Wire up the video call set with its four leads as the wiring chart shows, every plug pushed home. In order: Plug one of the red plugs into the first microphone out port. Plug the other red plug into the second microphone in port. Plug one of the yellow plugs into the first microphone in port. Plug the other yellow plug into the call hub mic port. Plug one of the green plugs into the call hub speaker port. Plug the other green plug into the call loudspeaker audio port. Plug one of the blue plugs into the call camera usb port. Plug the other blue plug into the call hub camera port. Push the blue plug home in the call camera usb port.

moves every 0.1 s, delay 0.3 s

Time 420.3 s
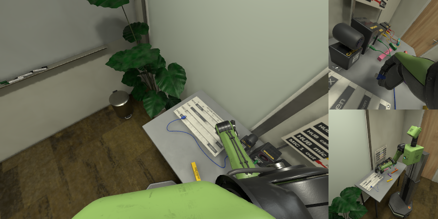C556 R598698306507600502561497421012t516533624i523560625m507560625r490543556e577626257 E491557

hold
hold
hold
hold
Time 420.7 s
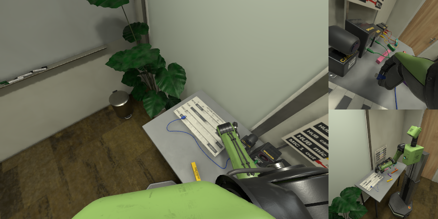C556 R600699305510600502558496419012t516533624i523560625m507560625r490543556e578626257 E491557

hold
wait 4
R516502513499499500500t502520493m499492497
R531503525499498500500
R532503526
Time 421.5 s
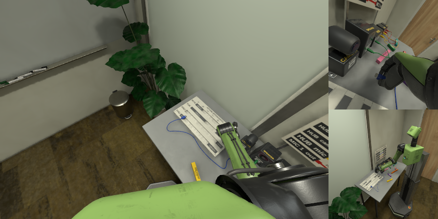C556 R600698305510600501558496419012t516533624i523560625m507560625r490543556e578626256 E491557

R523503518
R515500510
R508499505
R503499502
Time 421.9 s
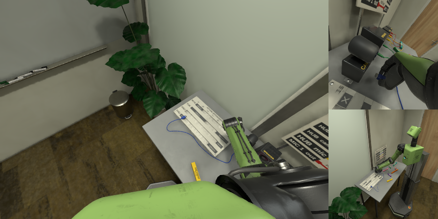C557 R611700314509600500560495420012t515533624i523560625m506560625r490543556e580623268 E491557

hold
hold
hold
R502500500t502522492i499489496m499490496
